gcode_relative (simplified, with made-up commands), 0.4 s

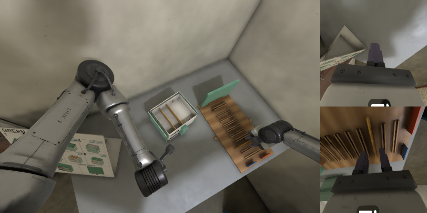R 490 -377 83, 0 0 -100, -73 -69 0, 30. L 223 70 199, 15 19 -97, -60 -77 -24, 0. Base. Head 17 66. Camera 217 18 815, 39 12 -91, 30 -95 0

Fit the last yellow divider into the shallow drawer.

T1 G91 G1 X0.3 Y-0.1 Z-3.4
